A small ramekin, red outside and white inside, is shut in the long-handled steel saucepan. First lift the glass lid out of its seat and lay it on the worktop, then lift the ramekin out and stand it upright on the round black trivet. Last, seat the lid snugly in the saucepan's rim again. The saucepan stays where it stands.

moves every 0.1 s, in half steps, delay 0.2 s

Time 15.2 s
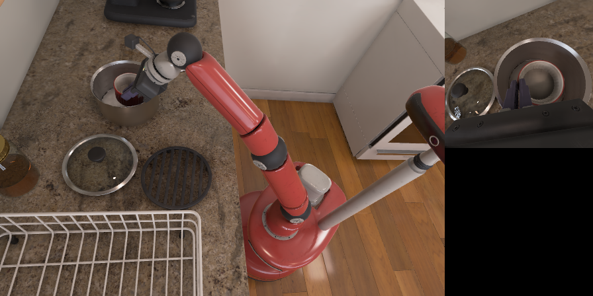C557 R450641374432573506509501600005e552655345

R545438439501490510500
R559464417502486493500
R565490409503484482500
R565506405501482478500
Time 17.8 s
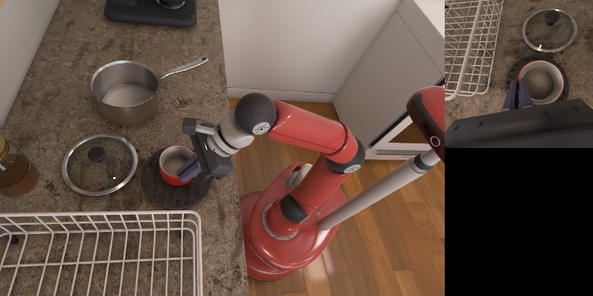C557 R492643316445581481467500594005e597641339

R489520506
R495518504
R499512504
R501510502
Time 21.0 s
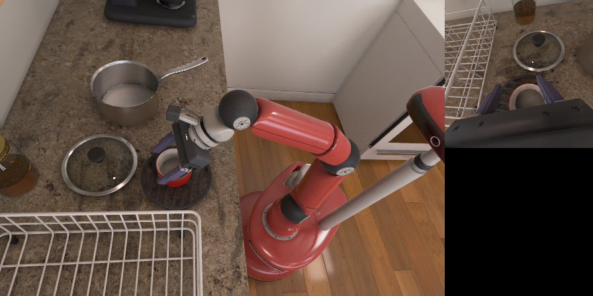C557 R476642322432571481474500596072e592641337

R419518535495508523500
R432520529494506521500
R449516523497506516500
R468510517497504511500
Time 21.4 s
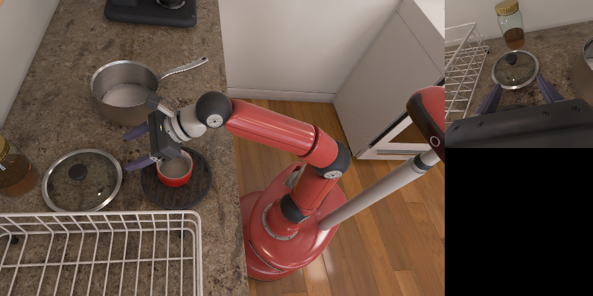C557 R457643330419556484480500598072e586642335

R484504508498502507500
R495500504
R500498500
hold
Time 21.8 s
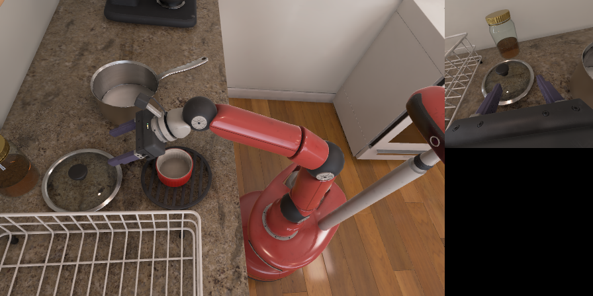C557 R449646334414548485483501599072e582643334

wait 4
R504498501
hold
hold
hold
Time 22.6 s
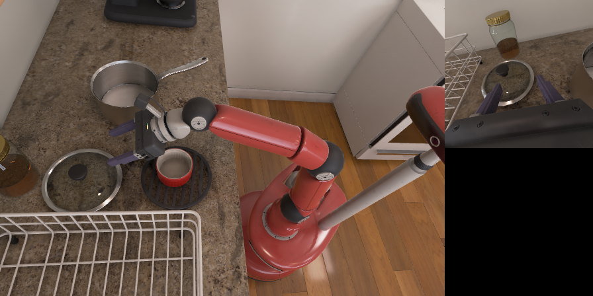C557 R449646333414548485483500599072e582643334

R491500480500496500492
R477500457500492500500
R460506442500490500500
R447512442500492500500
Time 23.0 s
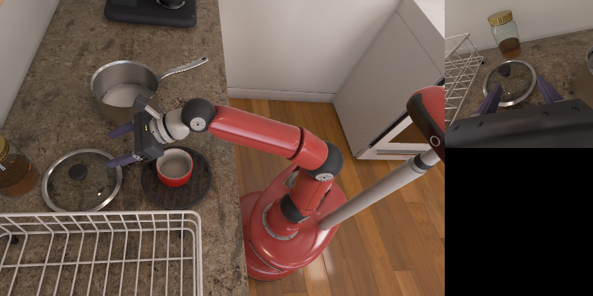C557 R447646331414548483481500598065e582643334

R443522456500494500500
R444526472
R456520489
R470514493
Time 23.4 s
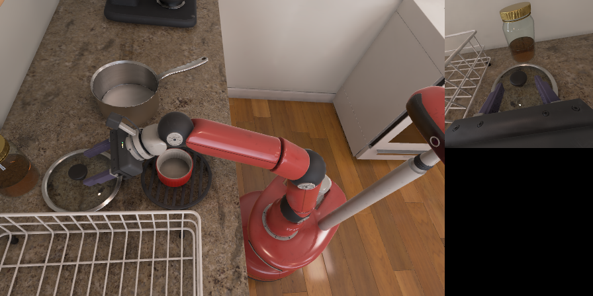C557 R436650320415549479476500597064e571646329

R489506497
hold
R503496501
hold
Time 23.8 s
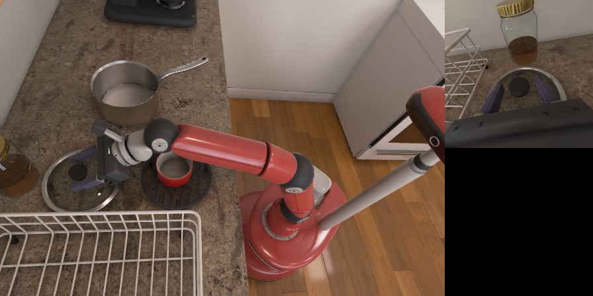C557 R430653318415548479476500597064e564649327

hold
R503498501500500500460
R503498501500500500460
R503498501501500502460
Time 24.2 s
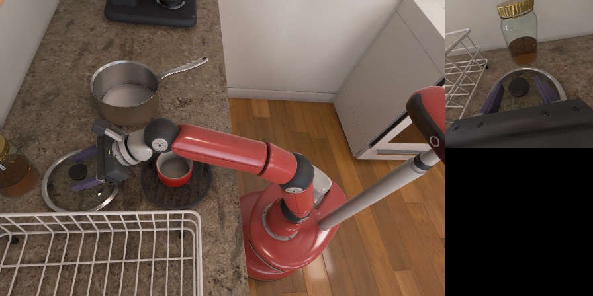C557 R430653318415548479476500597064e564649327

R503498501501500502460
R503498501500500500490
R502498499500500500490
R502498499500500500490
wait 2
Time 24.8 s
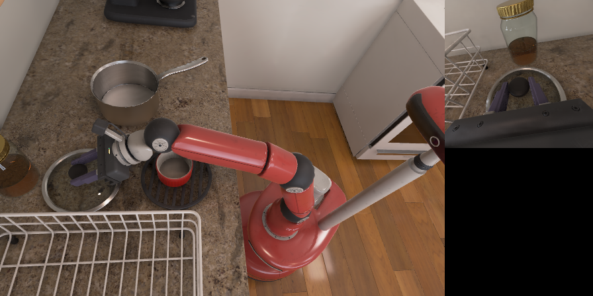C557 R430653318415548479476500597040e564649327

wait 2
R505484503
R507464508
R515440520500502500500
R523424530501504502500
R529412537501506502500
R530410547501508502500
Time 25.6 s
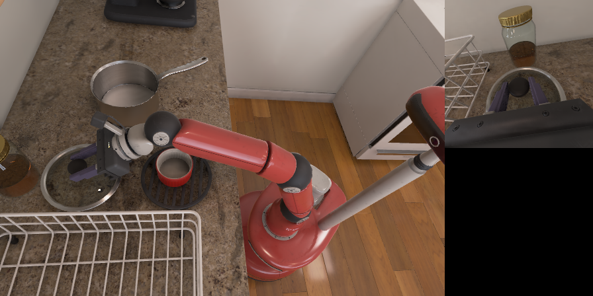C557 R431647320415549479476500597040e563649327

R528420565498512501500
R527436582498514501500
R523460596501516502500
R522478604501520502500
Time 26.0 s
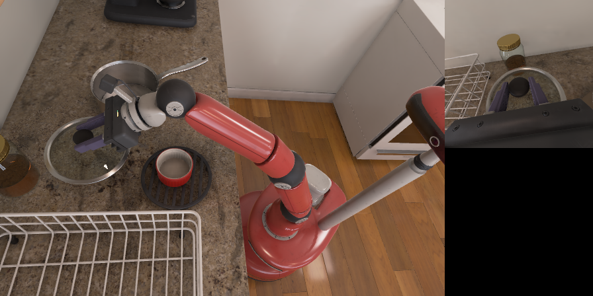C557 R437629330414548485483500598040e558651331

R519490608501520502500
R517496608500520500500
R518496610500520500500
R519496608501520502500
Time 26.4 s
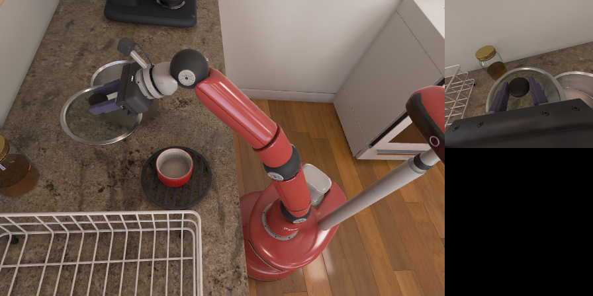C557 R441624352412548496496500600040e558651337

R519498601501518502500
R517500589500516500500
R511508559500512500500
R508516531
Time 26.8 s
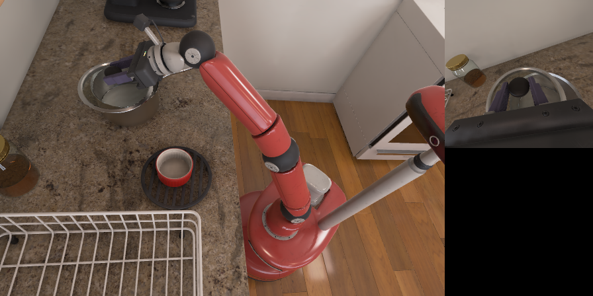C557 R445624375413548509510500600040e557652343

R507512508501502502500
R504506505500502500500
hold
hold
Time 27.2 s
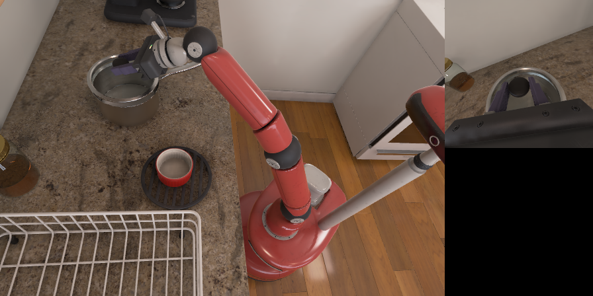C557 R446627384413548513515500599040e559651344

hold
hold
hold
R506504500
R510512499
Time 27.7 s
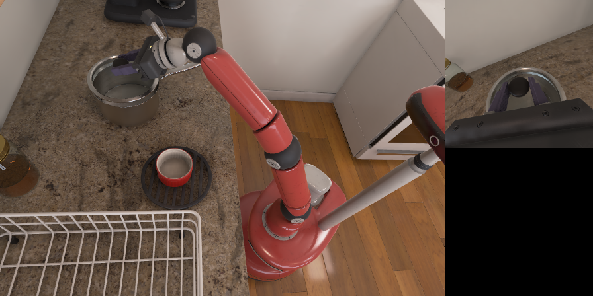C557 R446627384413548514516500599040e559651344

R508512499
R506510498
R502508499
R501506502
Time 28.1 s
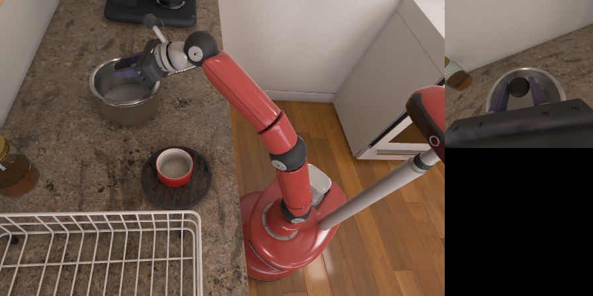C557 R447630384413548514516500599040e562649342

R499506503
R497508503
R494510502
R494508502
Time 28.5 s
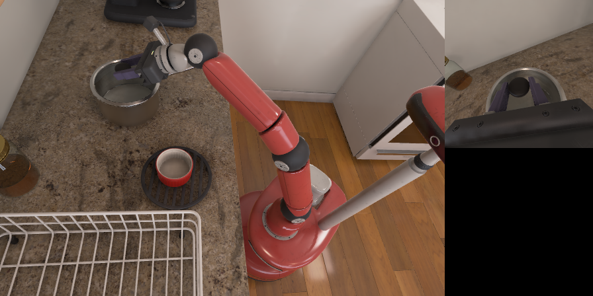C557 R447631384413548514516501599040e563649342

R492510503
R492512503499500496500
R492518503
R492522503
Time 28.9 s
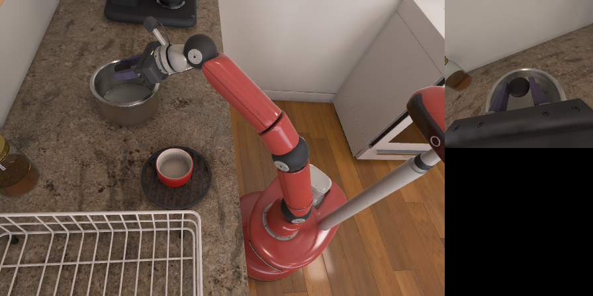C557 R446631384413547514516500599040e563649342

R491530503500500494500
R489534504497500492500
R492528503
R496520501498500494500
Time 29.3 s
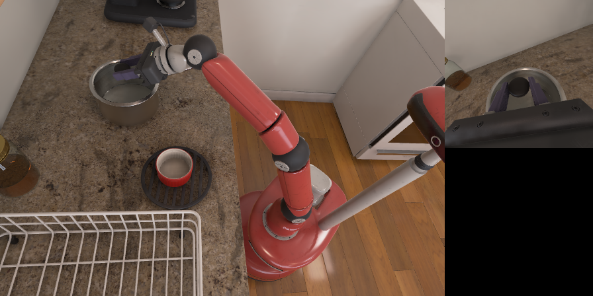C557 R446631384413547514516500599040e563649342

R500512500
R502504499499500496500
hold
hold
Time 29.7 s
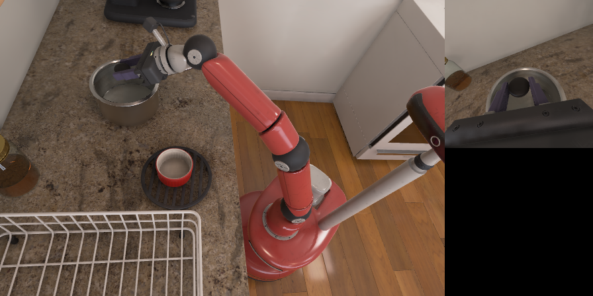C557 R446631384413547514516500599040e563649342

R502498499500500500500
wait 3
R502500499500500500540
R502502499499500498540
R502502499499500498540
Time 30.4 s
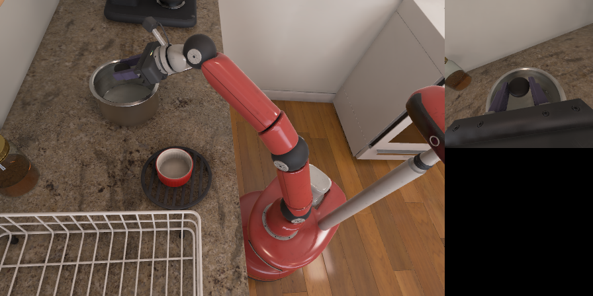C557 R446631384413548514516500599041e563649342

R503500501500500500537
hold
R504498499
hold
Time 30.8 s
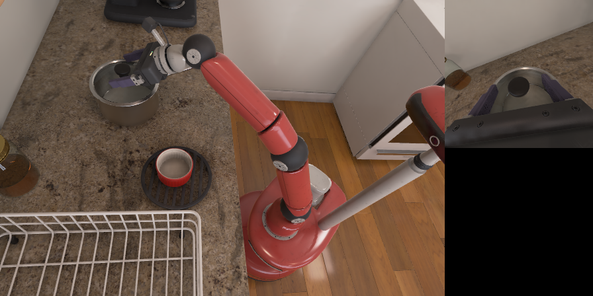C557 R446632384413548514516500599098e563649342

hold
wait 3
R502496499
R508492499
R522484497
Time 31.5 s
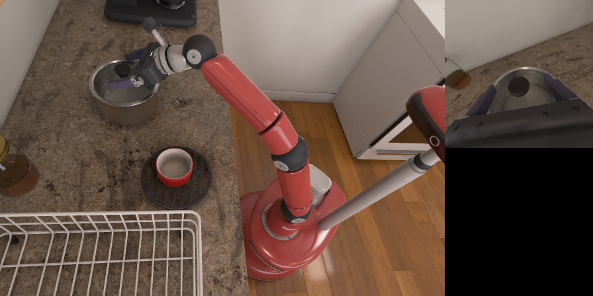C557 R446632384413548514516500599100e563649342

R542472492
R562458490
R574450488
R580446488
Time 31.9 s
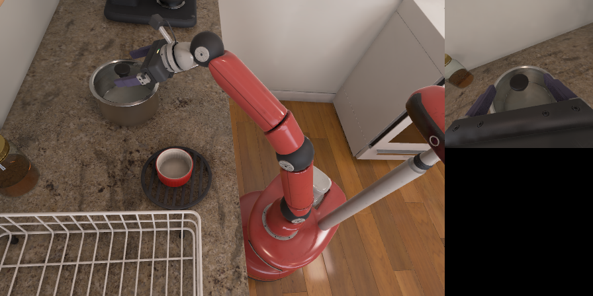C557 R452628383413548514516500599100e566648341

R574452488
R558464491
R536476494
R518488498
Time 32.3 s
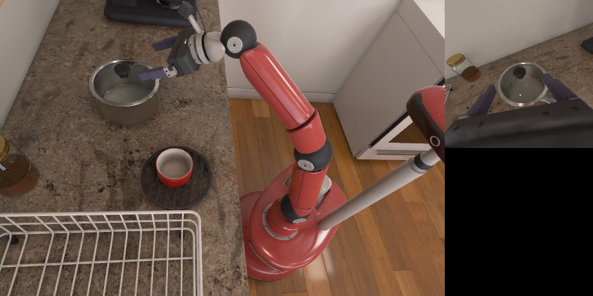C557 R467617381413548514516500599100e577644340

R508494497
hold
hold
R502498499
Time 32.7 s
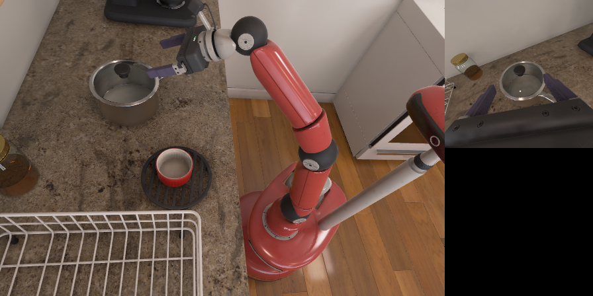C557 R471615380413548514516500599100e580643341

hold
hold
hold
hold
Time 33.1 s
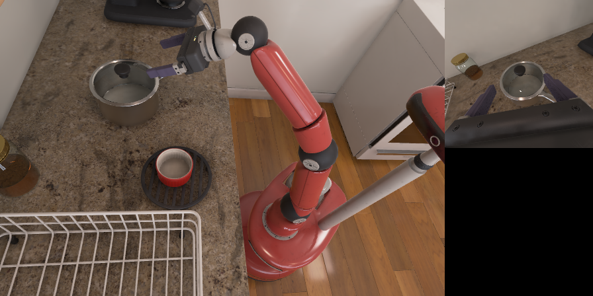C557 R471615380413548514516500599100e580643341

hold
hold
hold
hold
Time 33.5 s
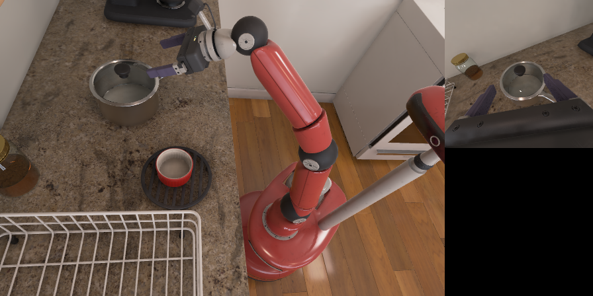C557 R471615380413548514516500599100e580643341

done
